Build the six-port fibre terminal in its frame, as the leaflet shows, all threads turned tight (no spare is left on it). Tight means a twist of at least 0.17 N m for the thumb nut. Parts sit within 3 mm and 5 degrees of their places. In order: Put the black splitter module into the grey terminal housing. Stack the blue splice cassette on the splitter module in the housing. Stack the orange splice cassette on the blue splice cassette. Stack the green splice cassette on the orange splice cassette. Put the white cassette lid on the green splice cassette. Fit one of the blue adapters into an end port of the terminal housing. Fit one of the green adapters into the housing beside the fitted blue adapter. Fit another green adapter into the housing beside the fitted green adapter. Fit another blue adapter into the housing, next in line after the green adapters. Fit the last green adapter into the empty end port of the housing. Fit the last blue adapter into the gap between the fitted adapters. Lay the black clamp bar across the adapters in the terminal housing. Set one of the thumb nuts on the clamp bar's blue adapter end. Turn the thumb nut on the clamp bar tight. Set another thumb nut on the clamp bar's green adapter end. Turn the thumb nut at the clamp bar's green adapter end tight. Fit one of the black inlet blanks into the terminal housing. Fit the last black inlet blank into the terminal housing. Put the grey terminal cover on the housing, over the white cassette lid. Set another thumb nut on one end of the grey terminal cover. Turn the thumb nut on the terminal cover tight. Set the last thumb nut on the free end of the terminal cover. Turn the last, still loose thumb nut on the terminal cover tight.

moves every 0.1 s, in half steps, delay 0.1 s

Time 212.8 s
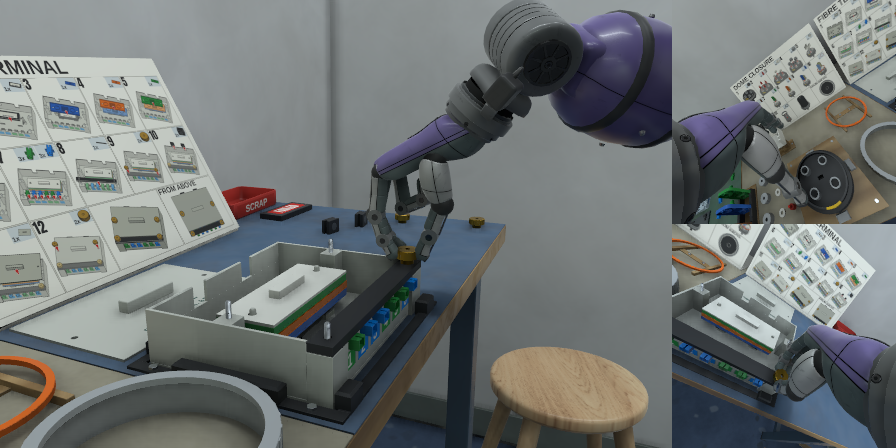C514 R517543394499600500415499553012t514533624i524560625m506560625r490543556e611508403 L446497287500600500591500458096t515512623i521394624m504394625r487393622e512440215

R498498499501520498500
Rt505532485m500487493
hold
hold
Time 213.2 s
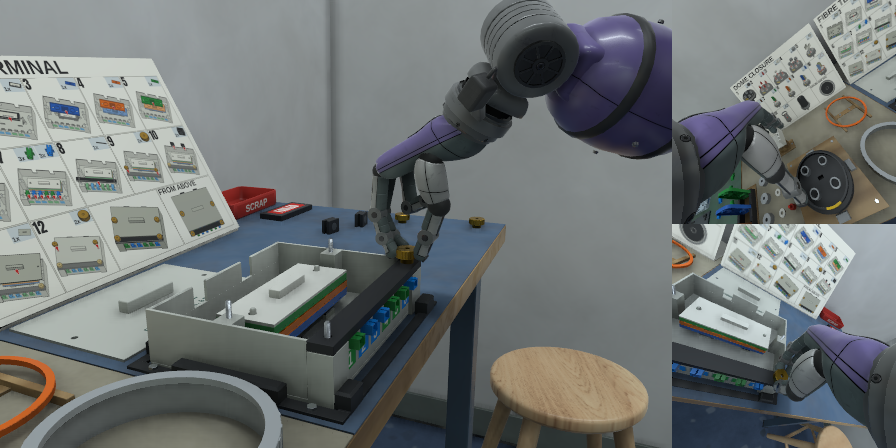C514 R517543394500600500424499565013t515533624i524560625m507560625r490543556e608512395 L446497287500600500591500458096t515512623i521394624m504394625r487393622e511440215

R497500500500498500500t503519494i498491497m499492497
R497500500500496500500t500502500i500499500m499499500
R497500500500492500500t500499500i500501500m500501500
R498500499498490499500i500502500m500502500
R500500500498484499500t500500499i500502500m500502500
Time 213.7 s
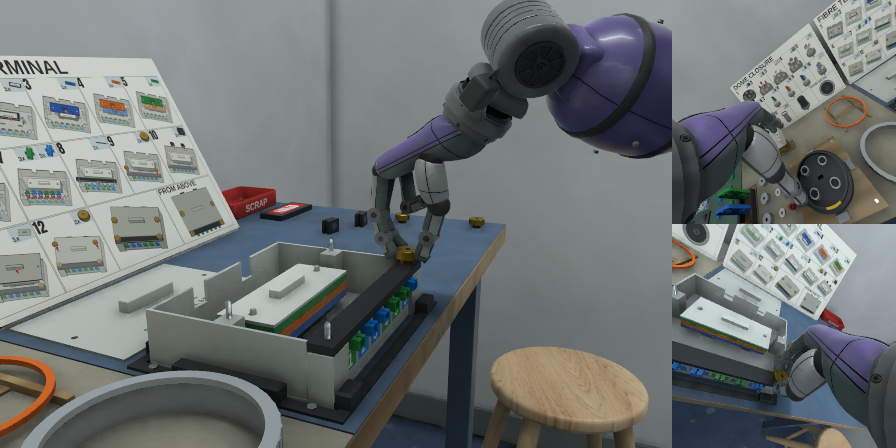C514 R517543395499600500422499563016t514530625i525561625m506561625r490543556e608512396 L446497287500600500591500458096t515512623i521394624m504394625r487393622e511440215

R500500500500472500500t500499499i500503500m500503500
R500502500500450500500t500495500i500505500m500506500r500499503
R500502500501418498500i499505500r500499505
R500500500500396500500t501497500i499503500r500499505
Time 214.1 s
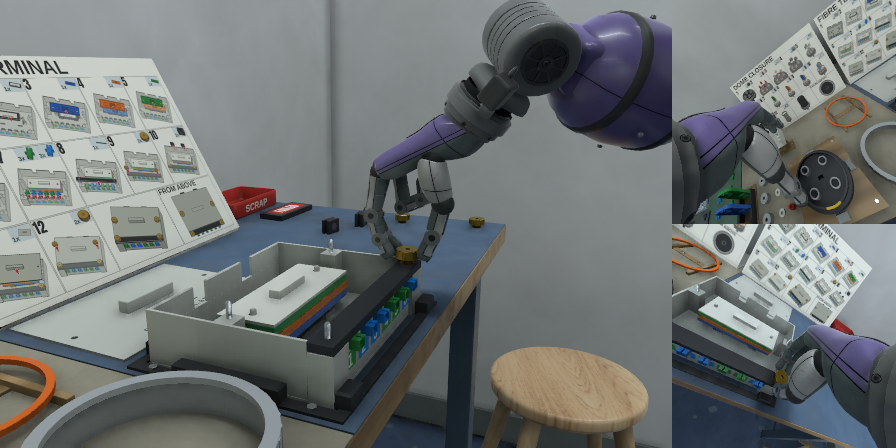C514 R517543394500600500411499546022t514527624i525565625m506565625r490543557e611508403 L446497287500600500591500458096t515512623i521394624m504394625r487393622e511440215

R502500501498386499500t501500500r500499505
R502500501498386499500r500499505
R500500503498390499500r500499504
R500500503497392500500
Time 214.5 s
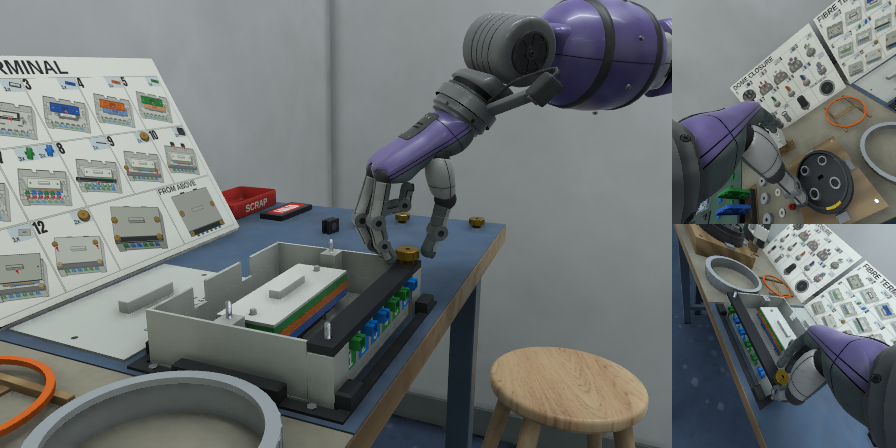C514 R517543394500600501404501471028t515525624i524568625m506568625r490541564e609490427 L446497287500600500591500458096t515512623i521394624m504394625r487393622e511440215

R500498503497388500500e435476529
R500498503498384499500
R498498499497384497500
R500500497497386497500t500504500i500496500m500496500
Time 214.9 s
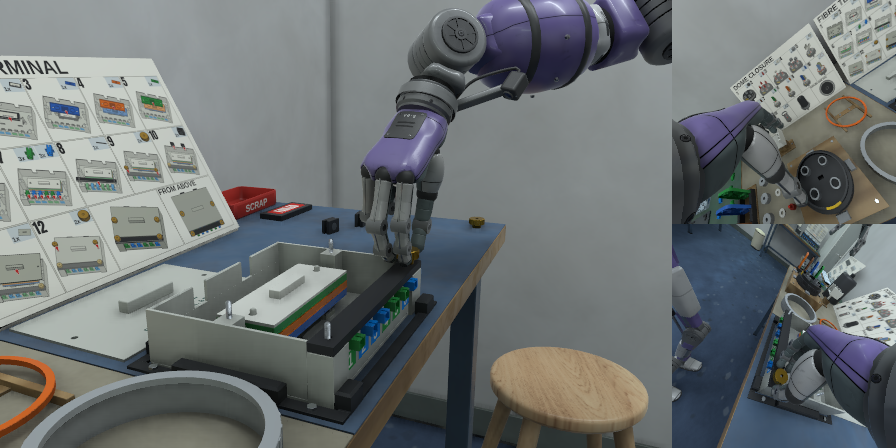C514 R517543395499600502452501412028t515525624i524568625m506568625r490540566e596484435 L446497287500600500591500458096t515512623i521394624m504394625r487393622e511440215

R500500497498384499500m500495500
R501500498498392499500t500504500i500495500m500495500
R500498497500410497500t500504500i500495500m500495500
R501500498501438498500i500495500m500498500
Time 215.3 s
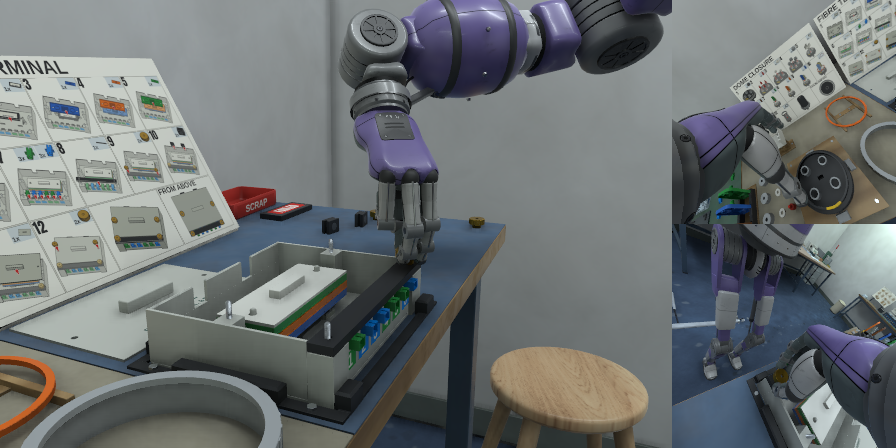C514 R517543394499600500527500404020t515529624i524564625m506564625r490540566e577486432 L446497287500600500591500458096t515512623i521394624m504394625r487393622e511440215

R500500500501470498500t500502499i500498499
R502500501501490498500t500515495i498492497m500493497r500500498
Rt502528489i497487495m500487494r500500497
Rt503533485i497483493m499485492r500500497
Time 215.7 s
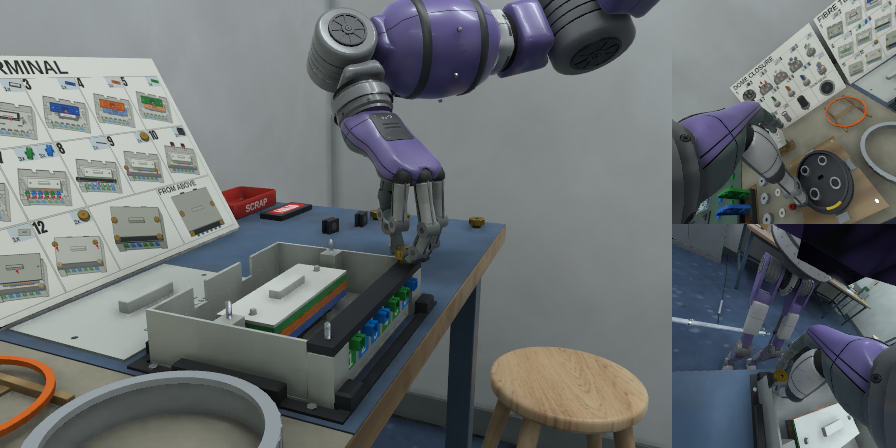C514 R517543394499600500553500415016t516530624i524562625m506562625r490540566e570486430 L446497287500600500591500458096t515512623i521394624m504394625r487393622e511440215

R500500500500506500500t502526490i498486495m499488494r500500497
R501498498500522500500t502521492i499488496m500490495r500500497
R501498498500542500500r500500497
R500500500500564500500t502522492i498489496r500500497
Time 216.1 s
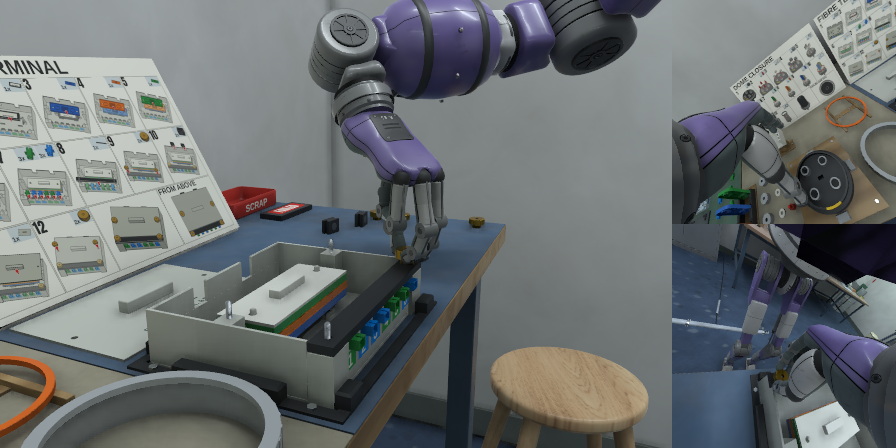C514 R517543394500600500548500412014t516532624i524561625m506561625r490540561e572486431 L446497287500600500591500458096t515512623i521394624m504394625r487393622e511440215

R500500500500580500500
R500500500500588500500t502523491m499488495r500501497
R500500500499586502500t503527489i498488495m499486494
R499500502499588502500i498487495
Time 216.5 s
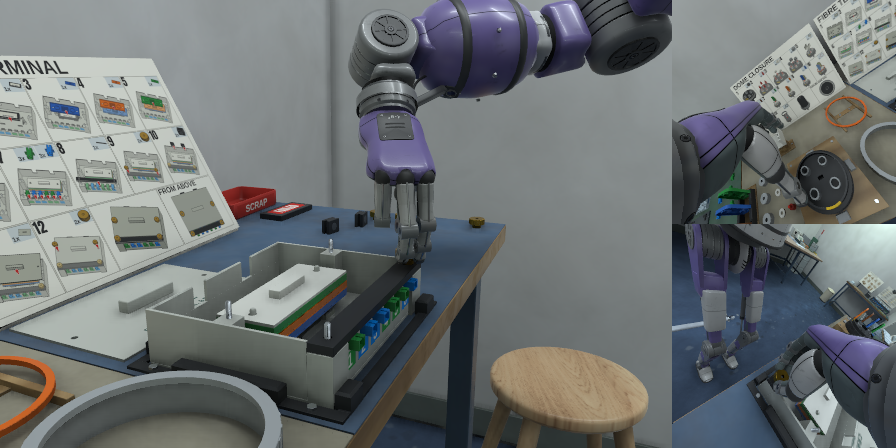C514 R517543394500600501498501400014t515532624i524560625m507562625r490541558e584486433 L446497287500600500591500458096t515512623i521394624m504394625r487393622e512440215

R499500502500588500500t504528488r500501499
R499500502500586500500t505530487i497487495m498484492
R499500502499586502500t505531487i496486495m498483492r500502499
R499500502499588502500
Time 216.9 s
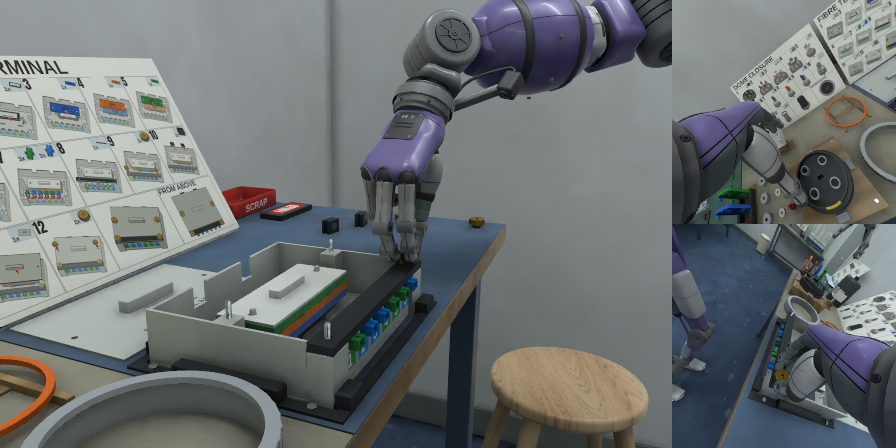C514 R517543394501600500440501420014t514532623i525560625m507562625r490542556e599484435 L446497287500600500591500458096t515512623i521394624m504394625r487393622e512440215

R497500500500590500500t505531486i497485494
R497500500500588500500t506530486
R497500500502588501500
R497500500502588501500
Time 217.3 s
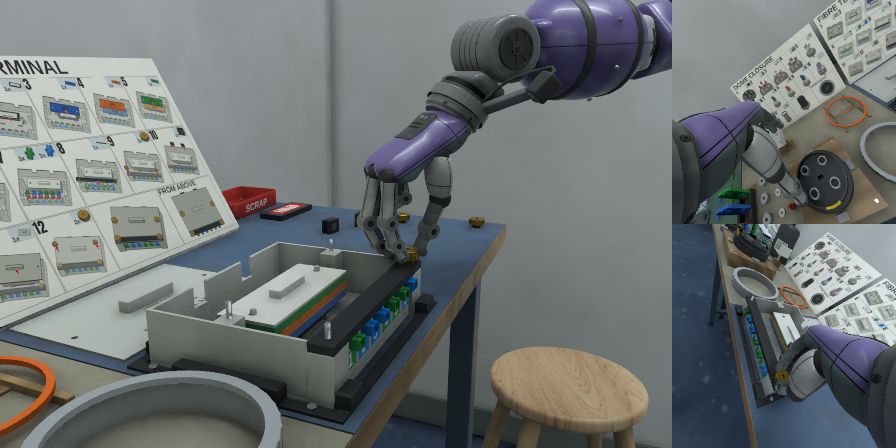C514 R517543394500600499405500469012t512533623i524559625m505561625r490544555e609488430 L447497287500600500591500458096t515512623i521394624m504394625r487393622e512440215

R497498503502582501500t510530486
R497498503501562498500
R497500503501542498500t514530487i497488495
R497500503501532498500
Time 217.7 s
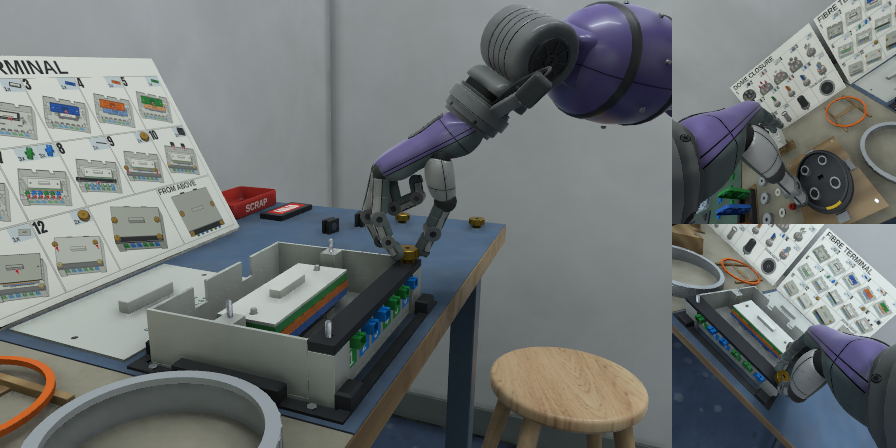C514 R517543394499600499402499521011t509533623i524558624m505562625r490544555e612500415 L446497287500600500591500458096t515512623i521394624m504394625r487393622e512440215

R500500500500492500500
Rt516531486
R500500503
hold
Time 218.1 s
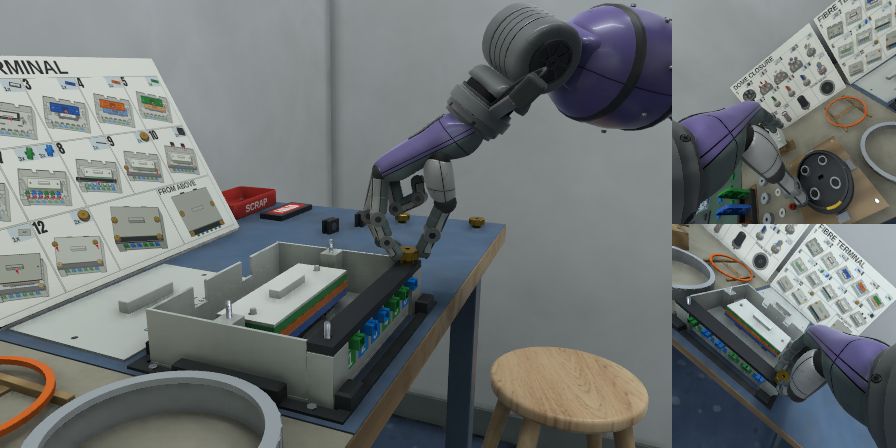C514 R517543394499600500403499524012t511533623i524558624m505561625r490544555e612501414 L446497287500600500591500458096t515512623i521394624m504394625r487393622e511440215

Ri496486495
Rt509521492i497491496m500489495
Rt502505499i500498499m500497499
Rt500499500i501501500m500501500
Rt500499500i500501500m500501500
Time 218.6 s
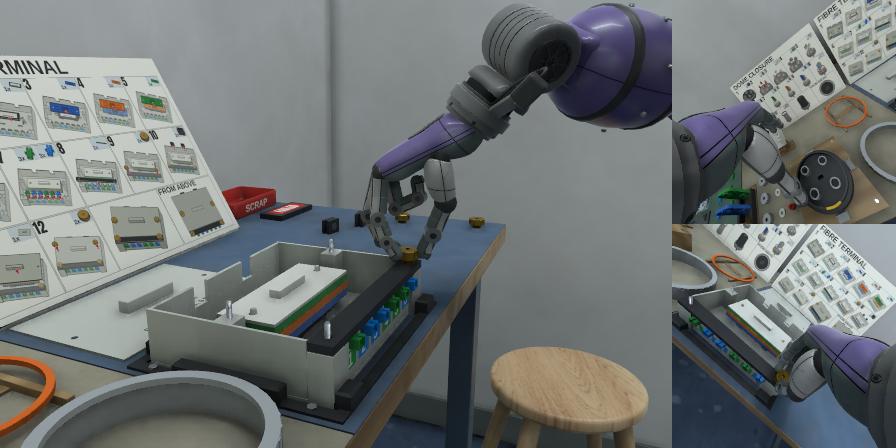C514 R517543394499600499403499524014t511532624i525559625m505562625r490544555e612501414 L446497287500600500591500458096t515512623i521394624m504394625r487393622e511440215

Rt501499500i500502500m500502500
Rt501499500i500502500m500502500
R500500500500496500500t501496500i500504500m500504500
R498500499501482498500t502495500i500507500r500498505
R498500499503464497500t503496500i499506500m501503500r500497506
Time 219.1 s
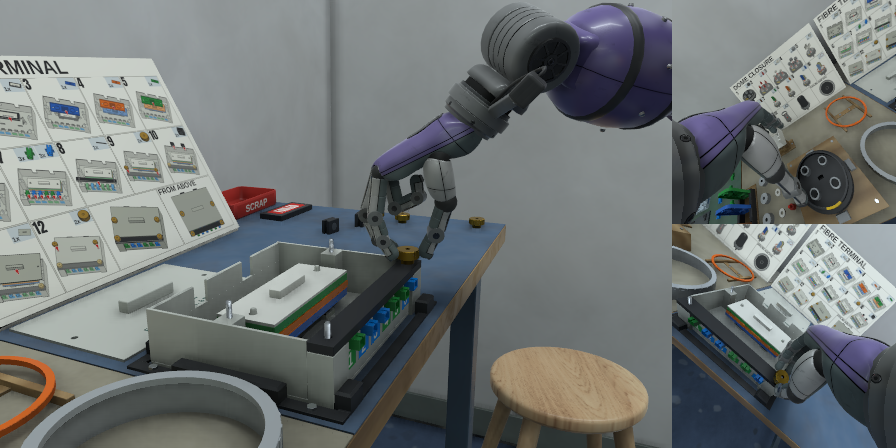C514 R517543394499600499403499523020t512529624i525562625m505565625r490544555e612501414 L446497287500600500591500458096t515512623i521394624m504394625r487393622e511440215

R499500502501446498500t502499501r500497507
R500500500498434499500i499501501r500499505
R500500500498430499500r500500504
R499500502498430499500t501500500
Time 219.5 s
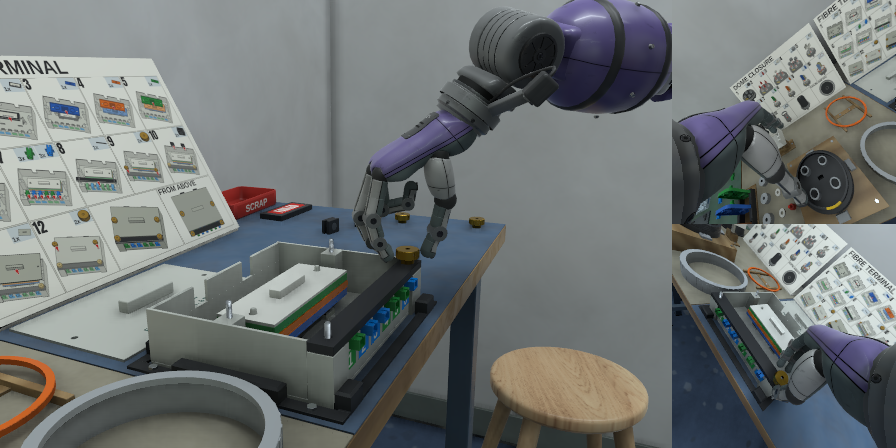C514 R517543394501600501401501489028t514525624i524568625m506568625r490540563e610493425 L446497287500600500591500458096t515512623i521394624m504394625r487393622e511440215

R500500503497436500500
R500498503497448500500r500500501
R500498500499470502500
hold
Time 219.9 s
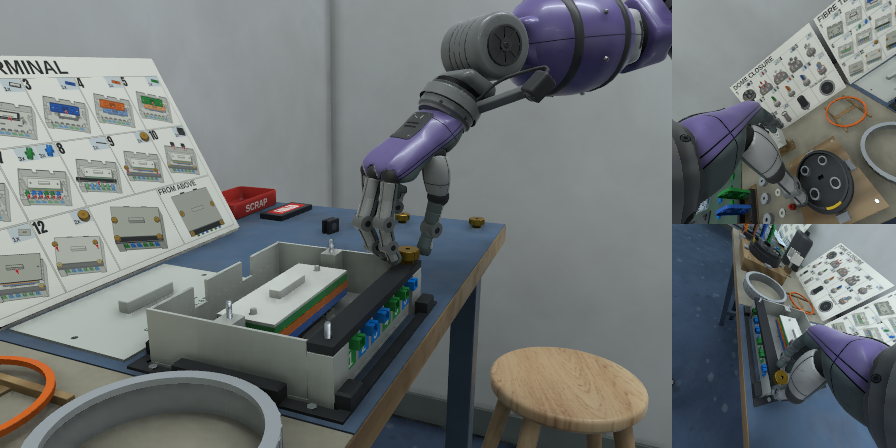C514 R517543394500600501415501448028t515525625i524568626m506568625r490540566e605484434 L446497287500600500591500458096t515512623i521394624m504394625r487393622e511440215

hold
hold
hold
R503502503
R506504502t500503500i500496500m500497500
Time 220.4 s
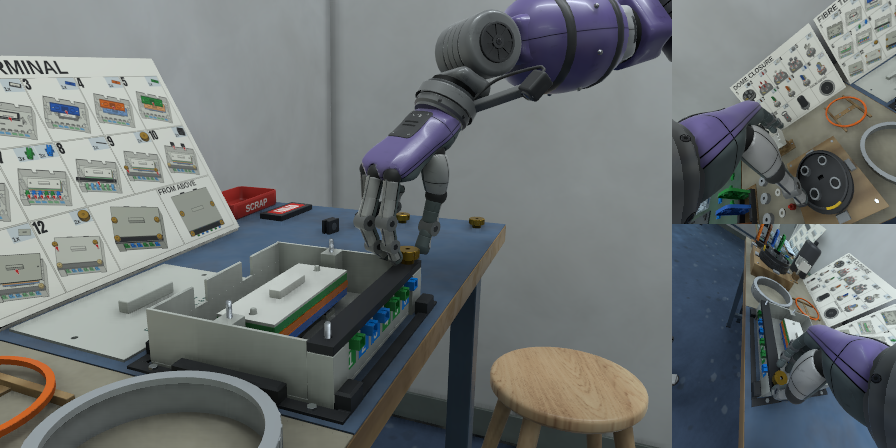C514 R517543394500600500417500444028t515525624i524568626m506568625r490540566e604483434 L446497287500600500591500458096t515512623i521394624m504394625r487393622e511440215

Rt500505500i500494500m500495500
Rt500505500i500494500m500495500
Rt500505500i500493500m500495500
Rt500504500i500498500m500499500
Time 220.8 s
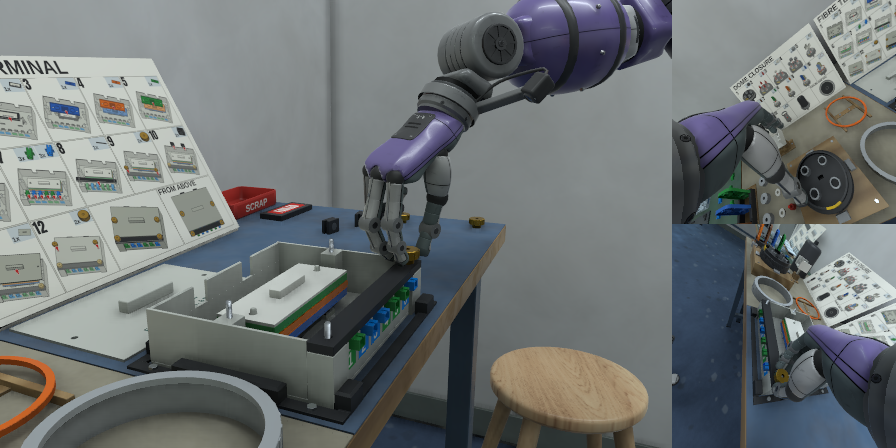C514 R517543394500600500417500444019t515530625i524564626m506564625r490540566e605483434 L446497287500600500591500458096t515512623i521394624m504394625r487393622e511440215

Rt500506498i499495498m500497498
Rt502519493i498489496m500491496r500500498
Rt504530487i497483493m499485493r500500497
R499500502500502500500t504532485i497482493m499483492r500500497
R499500502500514500500t504532485i496482493r500500497
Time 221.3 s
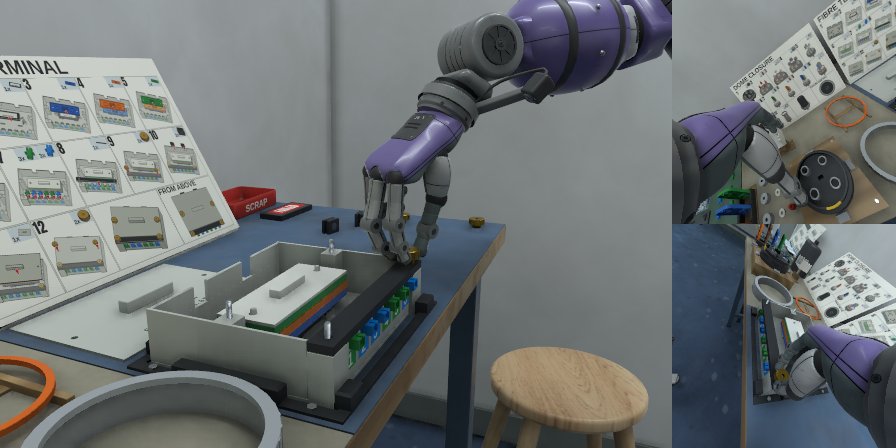C514 R517543394500600500417500444014t515533624i524561625m506562625r490540564e605483434 L446497287500600500591500458096t515512623i521394624m504394625r487393622e511440215

R500498500500528500500r500500497
R500498500500536500500r500500497
R499500502500538500500t507532485r500500497
R497500503500536500500
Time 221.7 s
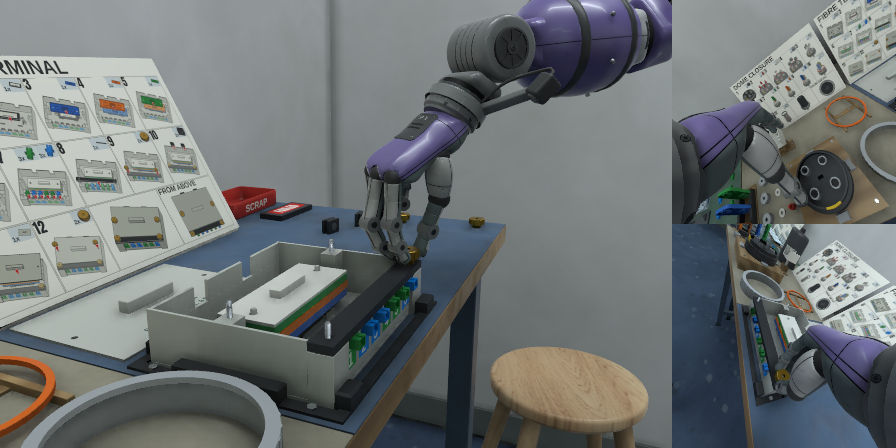C514 R518543394500600500410500457013t512533624i524560625m506562625r490541560e607484433 L446497287500600500591500458096t515512623i521394624m504394625r487393622e511440215

R497500503501536498500t510532485m499483492r500501497
R497500503503538500500
R499500504503536500500t513532485
R499500504500524500500r500501499
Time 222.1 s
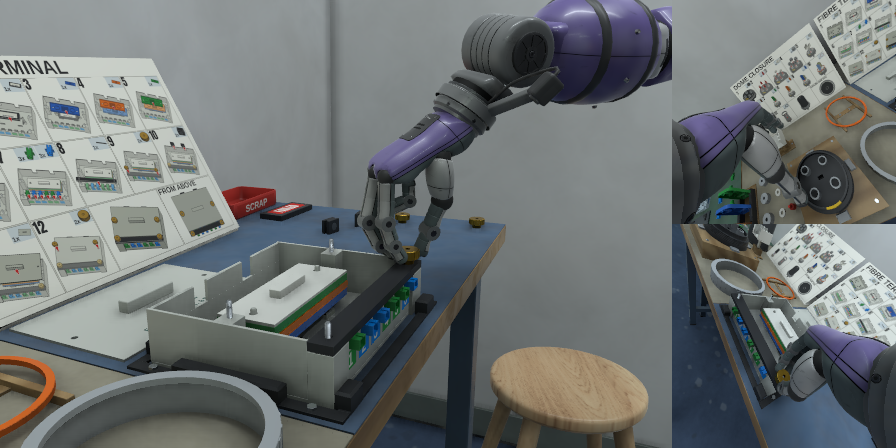C514 R517543394501600500402501481013t509533623i524559625m507562625r490541557e610490428 L446497287500600500591500458096t515512623i521394624m504394625r487393622e512440215

hold
Rt516533485m498482492r499501499
hold
R500500500500500500500
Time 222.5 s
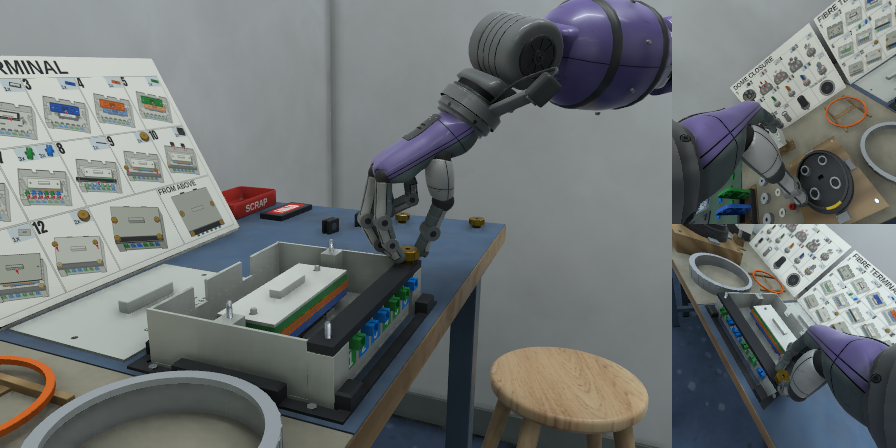C514 R517543394500600499400500492013t508533623i524559625m507562625r490542556e611492425 L446497287500600500591500458096t515512623i521394624m504394625r487393622e511440215

hold
Rt517533484
hold
Rt515529487i497485494m499485493
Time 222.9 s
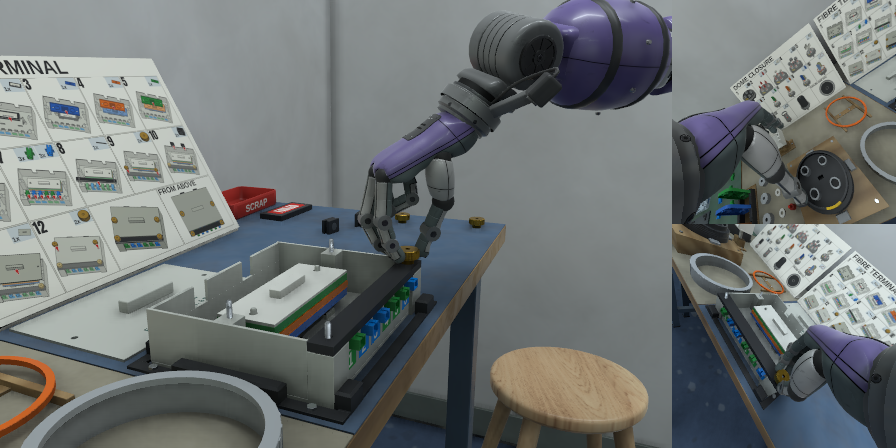C514 R517543394500600499400500491013t509533623i524559625m506562625r489543555e611492425 L446497287500600500591500458096t515512623i521394624m504394625r487393622e511440215

Rt507513497i499494498m500494498
Rt499500500i500501500m500501500
Rt499499500
Ri500502500m500501500
Rt501499500i500502500m500502500
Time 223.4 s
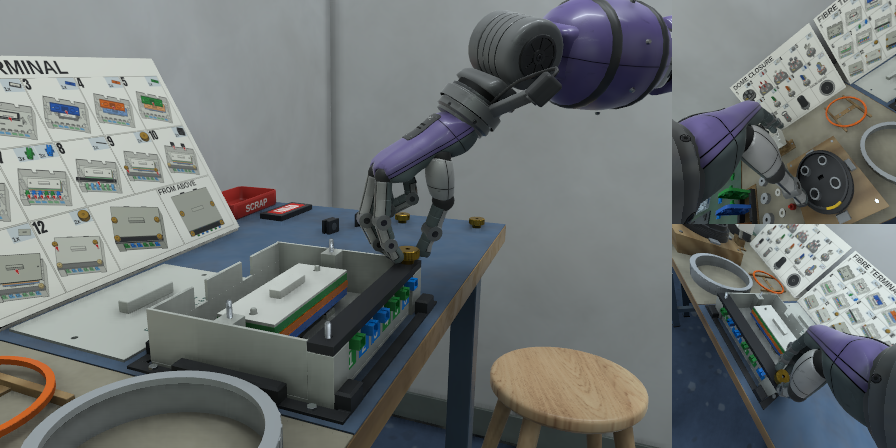C514 R517543394500600499400500491017t508531624i524561626m506564625r489543555e611492425 L446497287500600500591500458096t515512623i521394624m504394625r487393622e511440215

Rt501496500i500505500m500504500r500500501
Rt504492500i500507500m500506500r500498505
R500500500t505495500i500505500m500504500r501497506
Rm500501500r501498506
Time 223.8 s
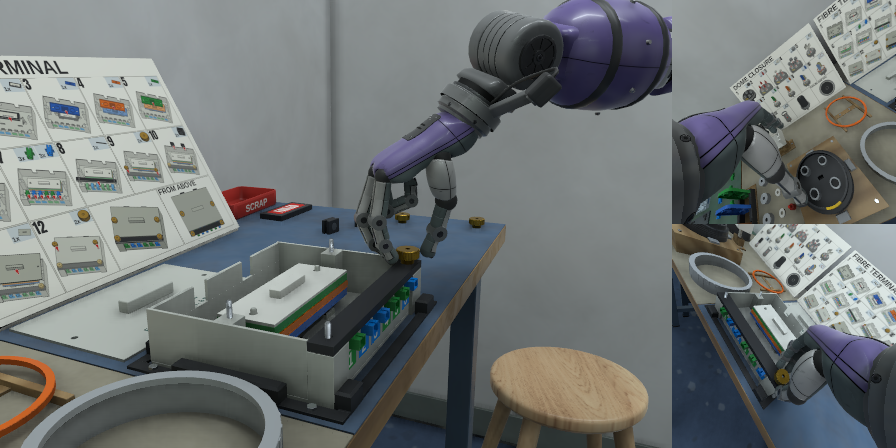C514 R517543394500600499400500492028t511525624i524568626m507569625r489541559e611492425 L446497287500600500591500458096t515512623i521394624m504394625r487393622e511440215

Rt503500501r500500505
Rr500500504
hold
hold
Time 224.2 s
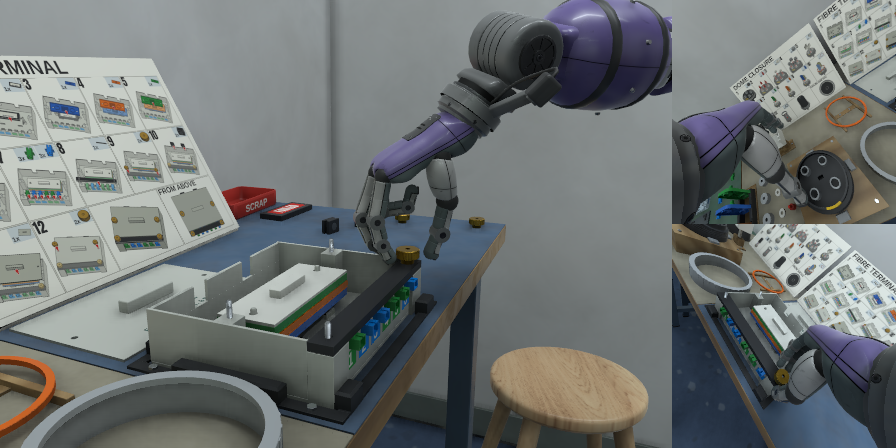C514 R517543394500600499400500492030t515524625i524569626m507569625r490540565e611492425 L446497287500600500591500458096t515512623i521394624m504394625r487393622e511440215

R500478500
R502458507503502500500
R510454526503514500500
R520464545500526500500
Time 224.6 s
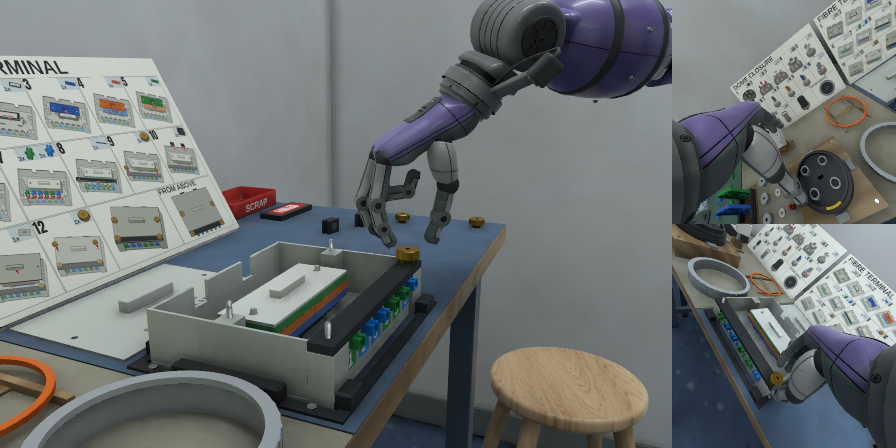C514 R518538395500600500400500493030t515524625i524569626m507569625r490540566e611491427 L446497287500600500591500458096t515512623i521394624m504394625r487393622e511440215

R529480560500536500500
R530494564500538500500
R532504568500540500500
R529506568500538500500
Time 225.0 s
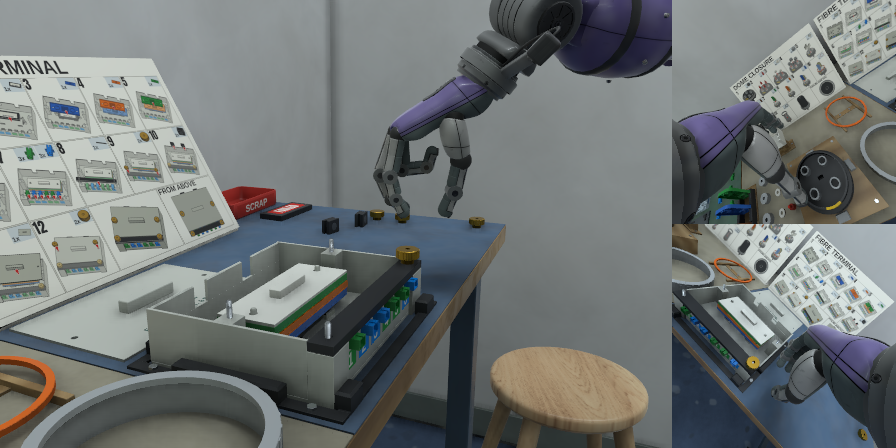C514 R523534407500600500402500517030t515524625i524569626m507569625r490540566e617485429 L446497287500600500591500458096t515512623i521394624m504394625r487393622e511440215

R529508568501540498500
R531510567501540498500
R532512565501540498500
R532512565502538501500
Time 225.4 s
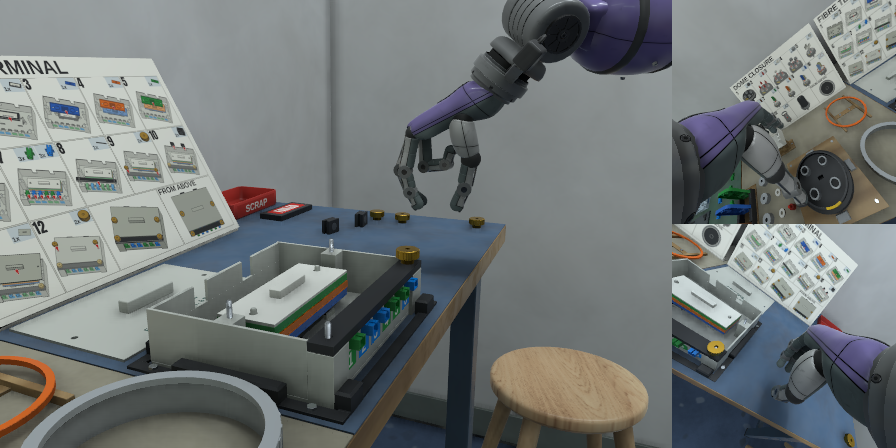C514 R529536421501600500410501544030t515524625i524569626m507569625r490540566e624481428 L446497287500600500591500458096t515512623i521394624m504394625r487393622e512440215

R531510567502538501500
R531510567501540498500
R531510567501540498500
R529512565501540498500e507508488
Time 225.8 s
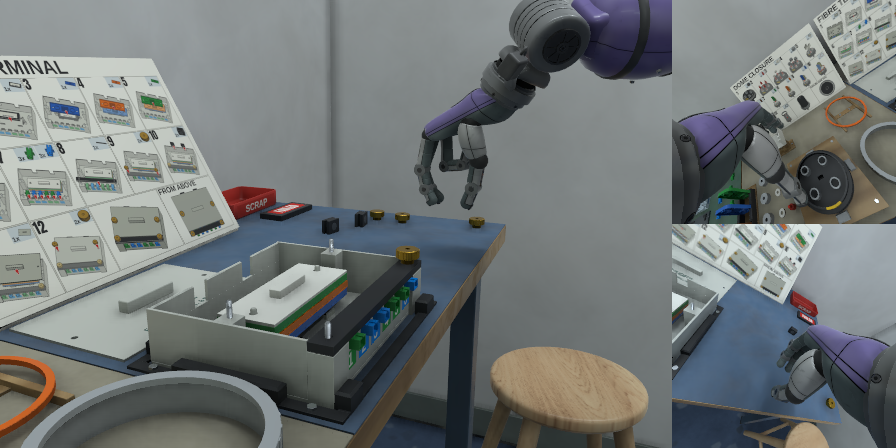C514 R536538435501600500426501567030t515524625i524569626m507569625r490540566e629481425 L446497287500600500591500458096t515512623i521394624m504394625r487393622e512440215

R531512567501538498500
R531510569502540501500
R530512564502540501500
R531510567501540498500
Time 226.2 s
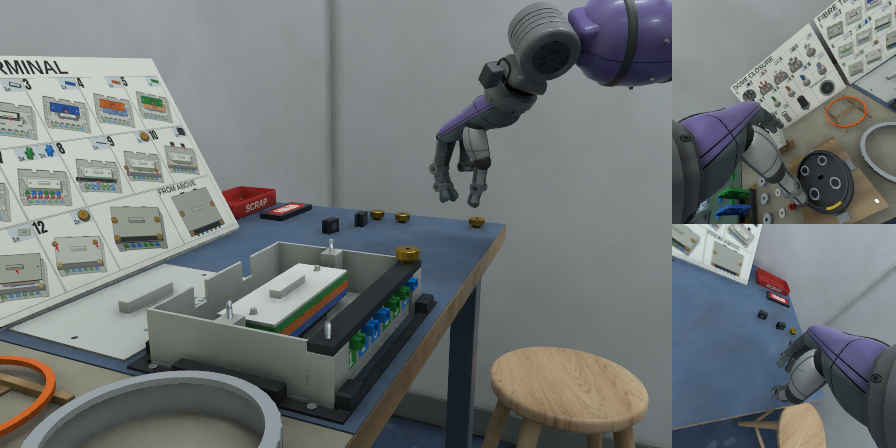C514 R542541448500600500447500585030t515524625i524569626m507569625r490540566e630482423 L446497287500600500591500458096t515512623i521394624m504394625r487393622e511440215

R529510568501540498500
R529512568500540500500e488514498
R529512565502540501500e486514499
R530514564503538500500
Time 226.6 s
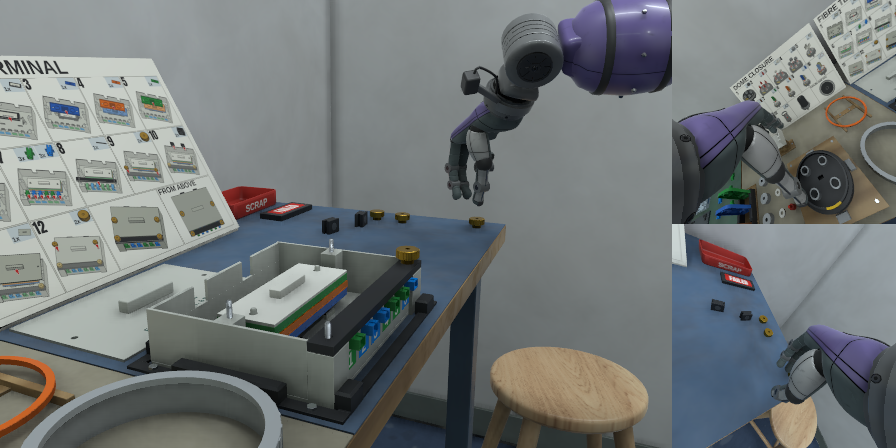C514 R548543462500600499473501596030t515524625i524569626m507569625r490540566e628486421 L446497287500600500591500458096t515512623i521394624m504394625r487393622e511440215

R530516564501538498500
R529524560500536500500
R519528544500526500500
R511532524501516498500
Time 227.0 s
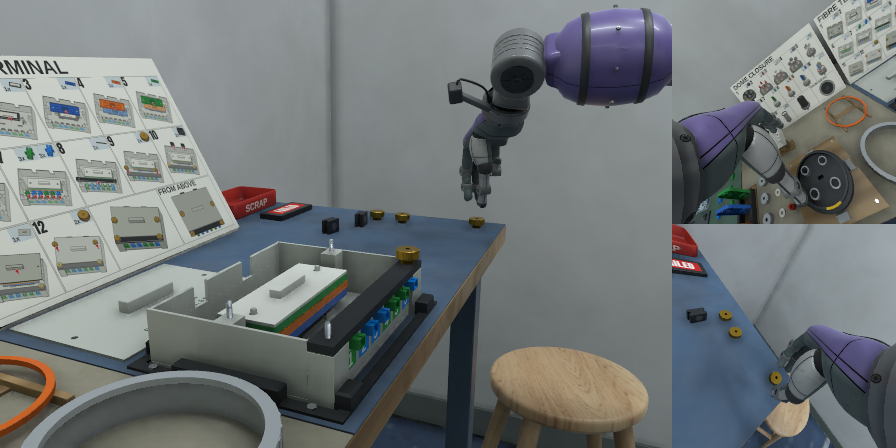C514 R554547475500600500499500600030t515524625i524569626m507569625r490540566e624489421 L446497287500600500591500458096t515512623i521394624m504394625r487393622e511440215

R504522508
R502508501
R500500500502500501500
hold
